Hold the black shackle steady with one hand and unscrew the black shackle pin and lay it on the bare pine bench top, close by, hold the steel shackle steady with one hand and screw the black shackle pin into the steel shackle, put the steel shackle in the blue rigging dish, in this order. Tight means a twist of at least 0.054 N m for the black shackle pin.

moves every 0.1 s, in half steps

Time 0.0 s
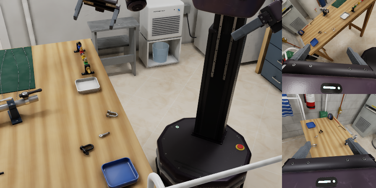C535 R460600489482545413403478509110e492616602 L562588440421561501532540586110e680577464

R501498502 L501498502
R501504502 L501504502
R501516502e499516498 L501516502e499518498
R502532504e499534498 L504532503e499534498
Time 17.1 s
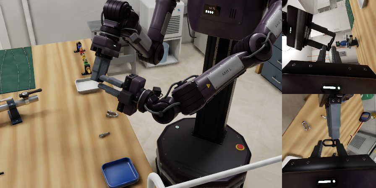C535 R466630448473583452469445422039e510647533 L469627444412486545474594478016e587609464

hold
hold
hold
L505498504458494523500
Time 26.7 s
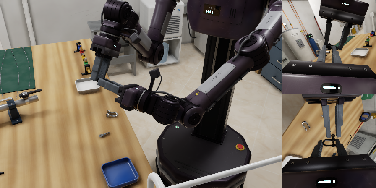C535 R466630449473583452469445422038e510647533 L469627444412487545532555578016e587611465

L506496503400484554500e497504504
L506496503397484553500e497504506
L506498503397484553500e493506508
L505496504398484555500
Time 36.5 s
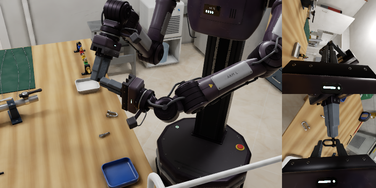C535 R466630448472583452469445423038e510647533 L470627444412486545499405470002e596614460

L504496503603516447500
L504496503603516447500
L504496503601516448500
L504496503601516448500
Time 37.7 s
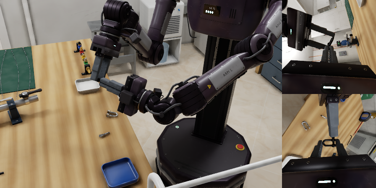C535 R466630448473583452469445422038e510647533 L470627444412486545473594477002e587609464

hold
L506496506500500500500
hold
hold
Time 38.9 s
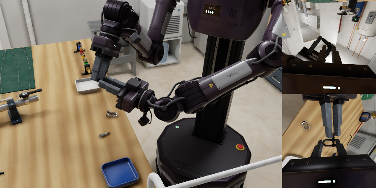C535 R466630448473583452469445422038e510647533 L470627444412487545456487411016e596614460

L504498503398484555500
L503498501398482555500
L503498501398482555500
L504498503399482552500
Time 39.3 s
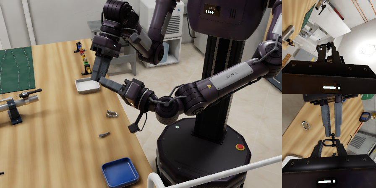C535 R466630448473583452469445422038e510647533 L470627444412486545487415449016e598613458

L504496503399484552500
L504496500399484552500
L503498501398484555500
L503498501398484555500
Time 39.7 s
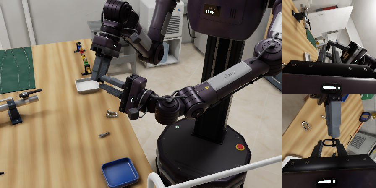C535 R466630448473583452469445422038e510647533 L470627444412486545528407525016e598611458

L504498503400484554500
L504496503400484554500e472496515
L504496503397482553500
L505496504397484553500
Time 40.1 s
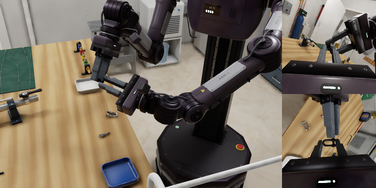C535 R466630448473583452469445422038e510647533 L470627444412487545547469583016e594609459

L504498503398484555500e459514533
L504496503398484555500
L504496507399484552500e474514528
L506494506399484552500e491506512
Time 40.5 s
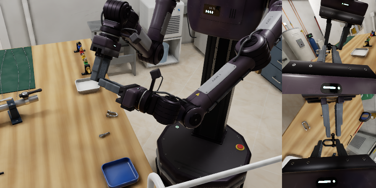C535 R466630449473583452469445422038e510647533 L470628444412487545531554578016e588611464

L506496503398484555500e497506506
L506496503398484555500e497506506
L505498504399484552500e488510516
L505496504397484553500e484510517
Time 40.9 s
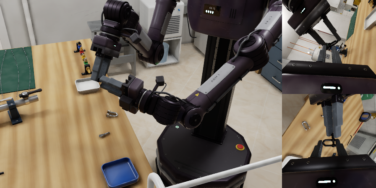C535 R466630448473583452469445422038e510647533 L470627444412486545497597525016e586612466

L506496503404486549484e488508516
L506496503441490529500
L506496503481496510500
hold
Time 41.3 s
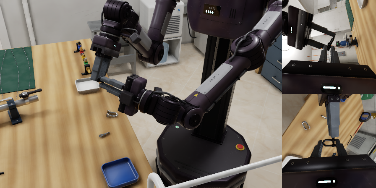C535 R466630448473583452469445422039e510647533 L470627444412486545474594478003e585613468

L505496504500500500500
hold
L506496506507502496500
L507496505545506478500
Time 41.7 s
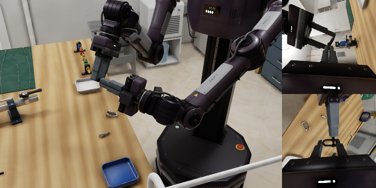C535 R466630449473583452469445422038e510647533 L470627444412486545477596485002e585613468

L506496503582512458500
L506496503600516449500
L506494503603518447500
L505494504601518448500
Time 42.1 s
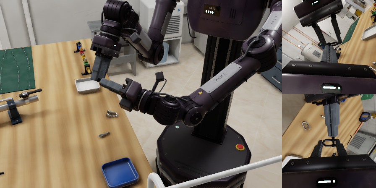C535 R466629448473583452469445422038e510647533 L470627444412487545517581557002e591610461

L505494504601516448500
L505496504603516447500
L506494503602516450500
L505496502602516450500
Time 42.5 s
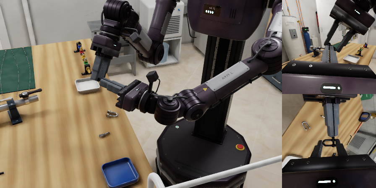C535 R466629448473583452469445422038e510647533 L470627444412486545545505589002e596610458

L504496503601516448500
L504496503603516447500
L504496503601516448500
L505496502601516448500
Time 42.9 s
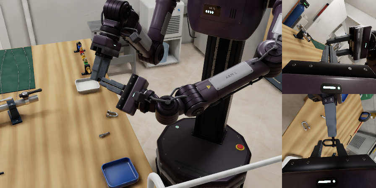C535 R466629448473583452469445423038e510647533 L470627444412486545539426555002e599612458

L504496500601516448500
L503496501603516447500
L503496501601516448500
L503496501601516448500
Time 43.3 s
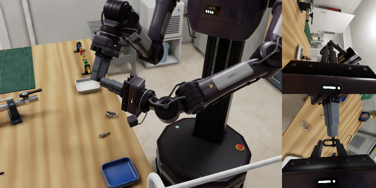C535 R466629448472583452469445423038e510647533 L470627444412486545505402479002e598614459

L503498501601516448500
L504498503603516447500
L504498503603516447500
L504498503601516448500e458476518
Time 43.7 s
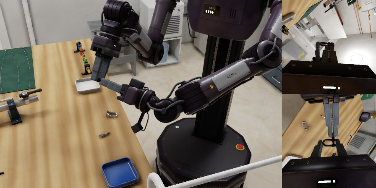C535 R466630448472583452469445422038e510647533 L471627444412486545466452419002e594614461

L504496503601516448500
L504498503603516447500e464470513
L504498503603516447500e480482506
L506496503601516448500e492490502
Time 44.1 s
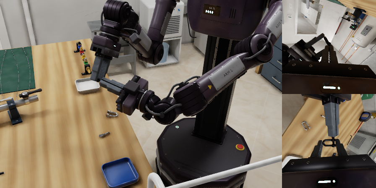C535 R466630448473583452469445422038e510647533 L470627444412486545454538420002e587610464

L506496503601516448500e496494500
L505498504601516448500e497498499
L505498504596516451515e496496500
L506496506560510468514
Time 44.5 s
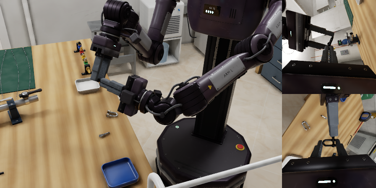C535 R466630448473583452469445422038e510647533 L470627444412486545473593475002e587610464

L506496506519504490500
hold
hold
L506496503
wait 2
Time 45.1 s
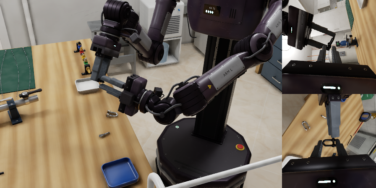C535 R466630448473583452469445422038e510647533 L470627444412486545474594478016e587609464

hold
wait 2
L506496503458494523500
L506496503413486545500
L507498505397484553500
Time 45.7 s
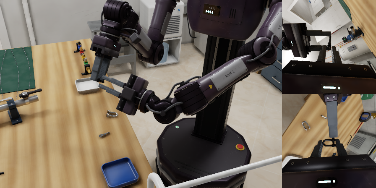C535 R466630448473583452469445422038e510647533 L470627444412486545459569440016e590612463

L505498504398484555500
L505498504398484555500
L504496503397482553500
L504496503399482552500
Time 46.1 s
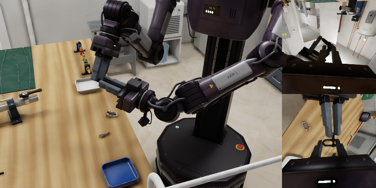C535 R466630448473583452469445422038e510647533 L470627444412486545457487411016e596614460

L504498503399484552500
L504498500397484553500
L503496501398484555500
L504498503400484554500
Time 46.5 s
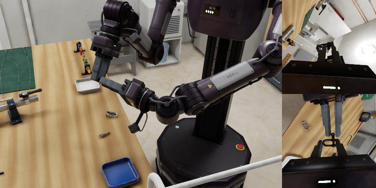C535 R466630448473583452469445422038e510647533 L470627444412486545487415449016e599613458

L504498503400484554500
L503498501397482553500
L504496503404484549484
L504496503442490531500
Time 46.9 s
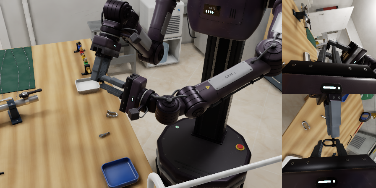C535 R466630448473583452469445422038e510647533 L471627444412487545524405519016e599611457

hold
L504498503
hold
hold
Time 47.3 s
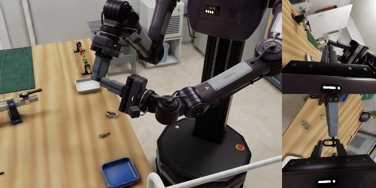C535 R466630448473583452469445422038e510647533 L470627444412486545526406522002e598611457

L504496503507502496500
L504496503543508479500
L504496503580512459500
L505496502596516451500
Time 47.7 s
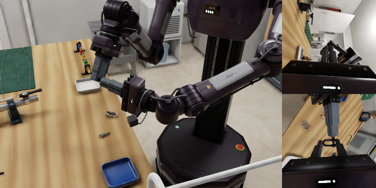C535 R466630448473583452469445422038e510647533 L470627444411487545505402480002e599612457

L505496502600516449500
L504496503600516449500
L504496503601516451500
L504496503601516451500
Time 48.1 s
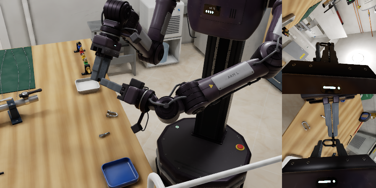C535 R466630448473583452469445422038e510647533 L470627444412486545471440425002e598614459

L504498503600516449500
L504496503600516449500e480494509
L504496503598516450500
L505496502598516450500
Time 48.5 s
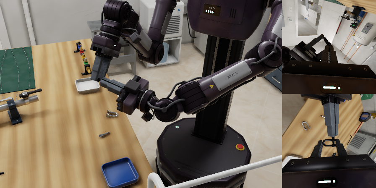C535 R466630448473583452469445422038e510647533 L470627444412486545453532418002e595614461

L505498502600516449500
L507498501600516449500
L509498500593516453500
L510496501556510470500
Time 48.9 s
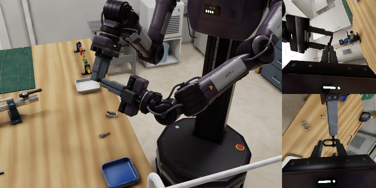C535 R466630448473583452469445422038e510647533 L471628444412486545467587464002e589610463

L506496503518502491500
L506496503
hold
L508496502
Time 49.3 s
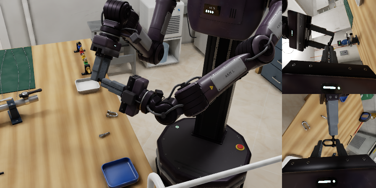C535 R466630448473583452469445422038e510647533 L471627444412486545471591471002e588610463

L513498500500500500500
L522498495
L529500491
L535502488
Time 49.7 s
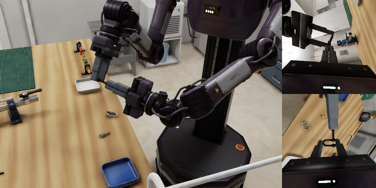C535 R466630448473583452469445422038e510647533 L474628442412487545471591471002e591612462

L545504483
R502498499 L558506478
R503502494499504498500 L574506469
R503506485500506496500 L585510463
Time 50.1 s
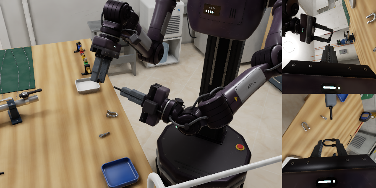C535 R466630447473584452467446423038e510647533 L488630434411487544471591471002e600616459

R502514470500512491500 L580508466
R502524453500518484500 L565506474
R502532436500524479500 L545502483
R500538425501528477500 L529502491
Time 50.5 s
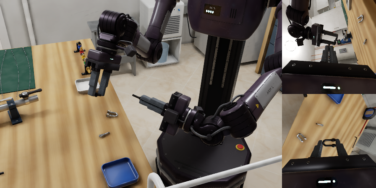C535 R466637435477588457449452429038e508643527 L501632428412486545471591471002e609617455

R502544419502530474500
R503548421504530473500 L505498504
R502556436514526475500
R501562452524518473500
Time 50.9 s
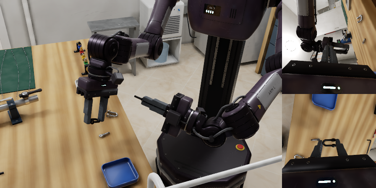C535 R466647420486593467429467438038e508632515 L502632428412486545471591471002e610617455

R501560472527508474500
R502556492528502476500
R504550503526498481500
R505540504518498488500
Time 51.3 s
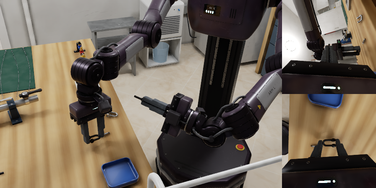C535 R466661416503599489423495436038e505614504 L502632428412486545471591471002e610617455

R505530504510498493500
R505522504
R504512507500500500515
R504504507
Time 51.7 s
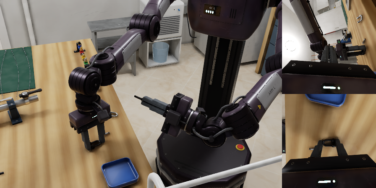C535 R466667416506600493424500436038e503607502 L502632428412486545471591471002e610617455

hold
hold
hold
hold
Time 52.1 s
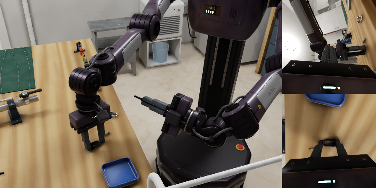C535 R466667416506600493424500436041e503607502 L502632428412486545471591471002e610617455

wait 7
L501496506
hold
L501498506
hold
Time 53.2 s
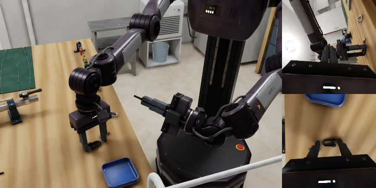C535 R466667416506600493424500436053e503607502 L501632428412486545471591471002e610617455

hold
R502486508
R502474508498500501500
R502462508491500505500
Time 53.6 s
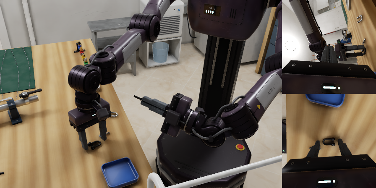C535 R466664416506600493424500436053e503608502 L501632428412486545471591471002e610617455

R504454507483502511500
R505446509477502517500
R506440511473498521500
R506438515469496523500
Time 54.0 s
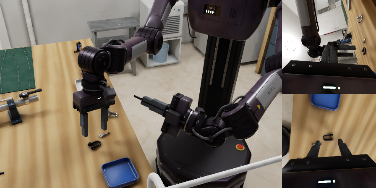C535 R467653417494597476425480437053e507625509 L501632428412486545471591471002e610617455

R512434535471484522500
R519432556477470521468
R524434569484462520500
R525440575489460517500 L501496506
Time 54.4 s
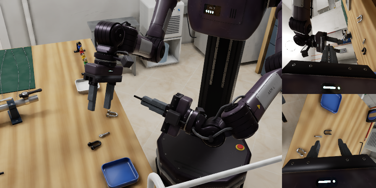C535 R470638428486589456443457430053e511639520 L501632428412486545471591471002e610617455

R523450567492464515500 L496496509
R519460556496470514500e530518509 L484494513
R514472538499478510500 L465492523
R509484525498486505500 L447488533
